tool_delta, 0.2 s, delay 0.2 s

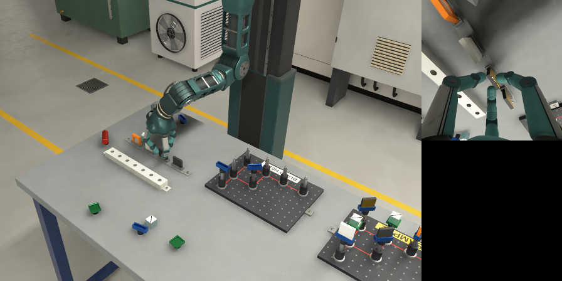R -145 878 1143, 0 100 0, 98 0 -18, 22, tips 0 -21 151, 16 9 151, -16 9 151. Base. Camera 1768, 1 59 81, 100 -2 0

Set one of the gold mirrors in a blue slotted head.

R501499502500500500504t500501501i502501501m499501501 B500500500
